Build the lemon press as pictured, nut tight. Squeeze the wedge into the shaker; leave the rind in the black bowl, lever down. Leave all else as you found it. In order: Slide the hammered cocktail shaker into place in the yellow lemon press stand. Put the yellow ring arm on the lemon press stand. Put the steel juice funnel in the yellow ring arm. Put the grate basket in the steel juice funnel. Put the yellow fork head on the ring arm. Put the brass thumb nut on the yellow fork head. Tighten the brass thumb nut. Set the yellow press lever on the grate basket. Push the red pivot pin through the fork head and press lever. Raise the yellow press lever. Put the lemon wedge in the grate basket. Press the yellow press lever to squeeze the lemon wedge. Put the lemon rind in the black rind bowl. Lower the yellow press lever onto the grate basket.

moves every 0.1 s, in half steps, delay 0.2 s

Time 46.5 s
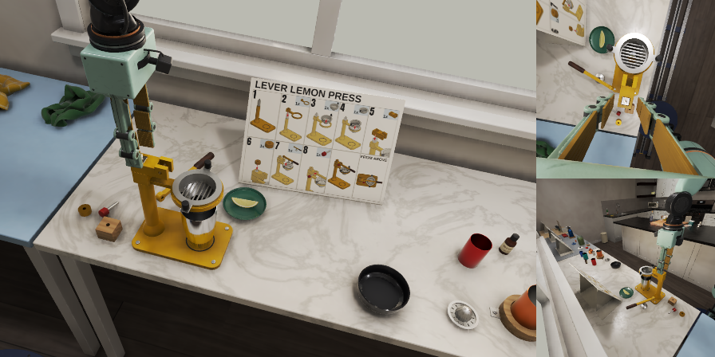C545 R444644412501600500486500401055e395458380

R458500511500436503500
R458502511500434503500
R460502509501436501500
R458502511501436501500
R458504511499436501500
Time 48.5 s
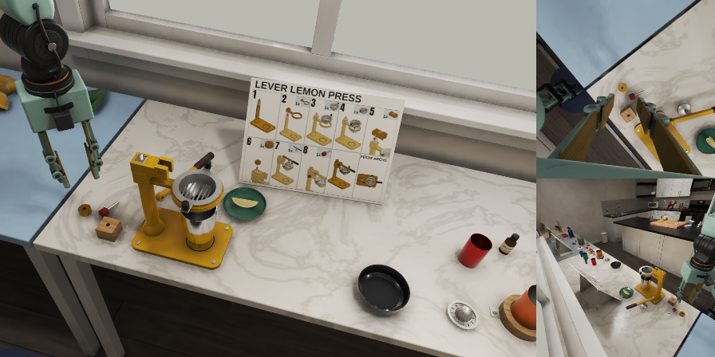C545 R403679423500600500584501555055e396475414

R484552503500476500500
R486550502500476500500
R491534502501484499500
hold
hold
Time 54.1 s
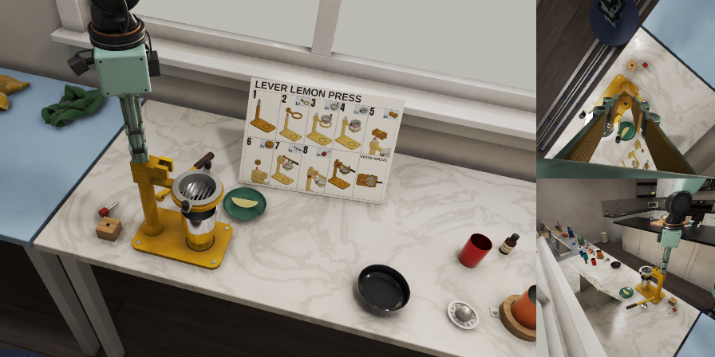C545 R445645412500600500472500596031e395458380

R500502500500554500500
R500502500500570500500
R500502500500578500500
R500502500500580500500
R500502500500580500500
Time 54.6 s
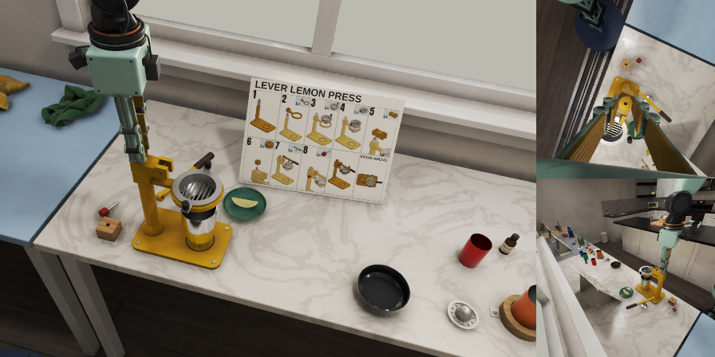C545 R445645412500600500505500600031e395458380

R500502500500580500500
R500502500500578500500
R499502499500580500500
R499502499500580500500
R499502499500580500500
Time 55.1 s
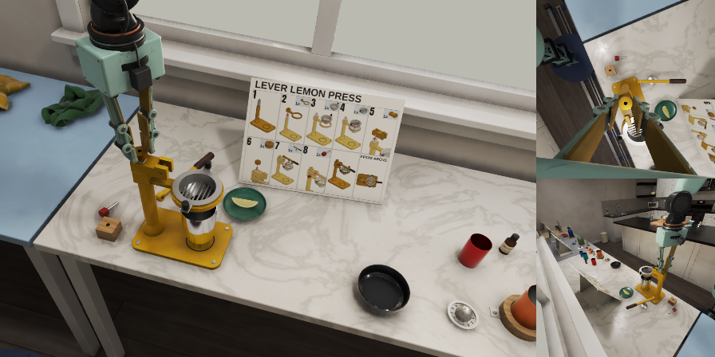C545 R445645412500600500572500569031e395458380

R499502499500580500500
R499502499500580500500
R499502499500580500500
R499502499500580500500
R499502499500578500500
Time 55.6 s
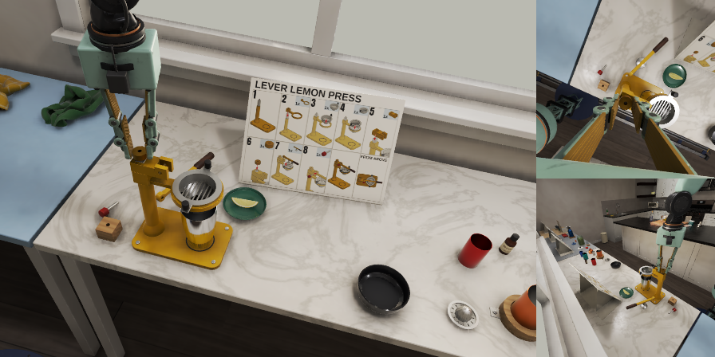C545 R445645412500600500600500499031e395458380

R499502499500578500500
R499502499500580500500
R499502499500580500500
R499502499500580500500
R499502499500580500500
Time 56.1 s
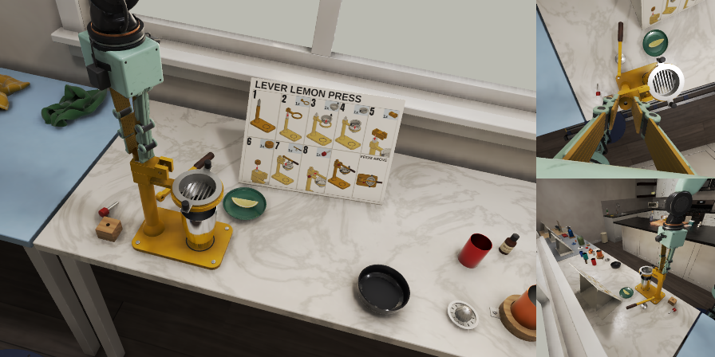C545 R445645412501600500572500431031e395458380

R499502499501578501500
R499502499501578501500
R499502499500580500500
R497502500500580500500
R497502500500580500500
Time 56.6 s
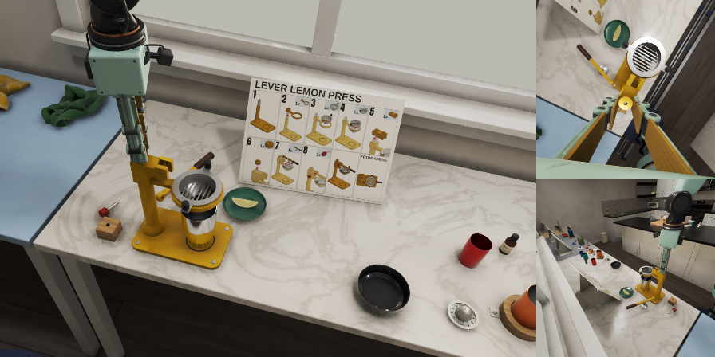C545 R445645412500600500504500400030e395458380

R499502499501578501500
R499502499501578501500
R499502499501580501500
R497502500500580500500
R497502500500578500500
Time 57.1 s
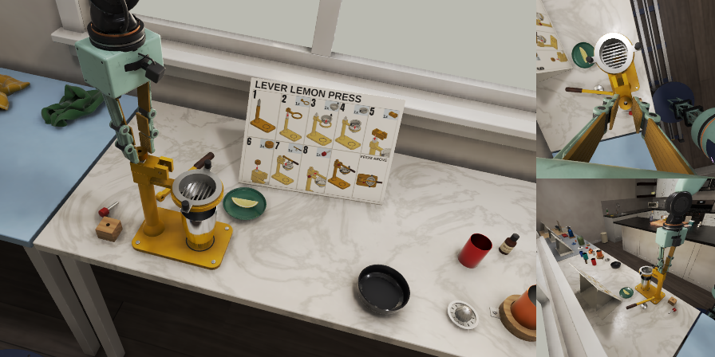C545 R445645412500600500435500424030e395458380

R499502501500580500500
R499502499500580500500
R500502500500580500500
R499502499503580500500
R499502499501578499500
